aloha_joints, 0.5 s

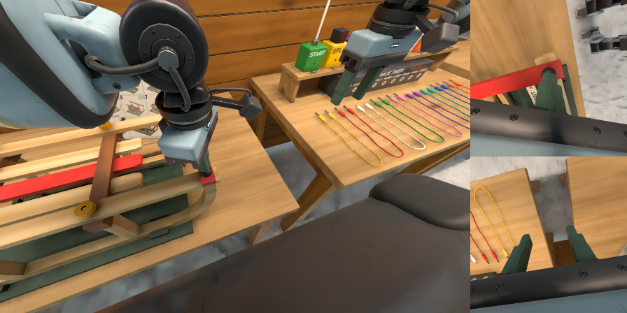R joints 157 71 -104 111 -71 106 42, 418 -384 312, 0 0 -100, 0 100 0, 54. L joints 137 10 -88 105 -72 90 -25, 385 -28 253, 1 -1 -100, -87 50 -1, 0. Torso joints 378. Base. Head -20 52. Camera 193 -25 513, 58 -21 -79, -34 -94 0
[2.383, 0.178, -1.532, 1.838, -1.265, 1.573, -0.429, 0.00, 2.736, 1.236, -1.813, 1.939, -1.232, 1.849, 0.727, 0.49, 0.378, 0.000, 0.000, 0.000, -0.348, 0.908]

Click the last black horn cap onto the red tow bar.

[2.396, 0.177, -1.544, 1.836, -1.248, 1.571, -0.435, 0.00, 2.739, 1.235, -1.811, 1.938, -1.230, 1.851, 0.728, 0.49, 0.377, 0.000, 0.000, 0.000, -0.348, 0.908]
